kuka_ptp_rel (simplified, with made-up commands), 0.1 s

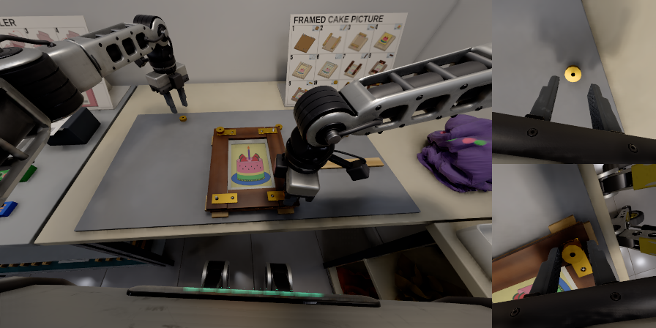R joints 103 33 -108 131 -88 74 12, 294 -90 63, -1 0 -100, -99 10 1, 35. L joints 88 23 -88 39 -92 89 -104, 613 255 70, -1 0 -100, 86 -51 0, 38. Torso joints 342. Base. Head 2 53. Camera 114 3 406, 60 2 -80, 4 -100 0

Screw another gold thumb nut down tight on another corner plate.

R: PTP_REL {A1 0.01, A2 -0.14, A3 -0.13, A4 0.13, A5 -0.38, A6 -0.03, A7 -10.58}
L: PTP_REL {A1 -0.07, A2 -0.01, A3 -0.01, A4 -0.03, A5 -0.01, A6 -0.08, A7 -0.02}
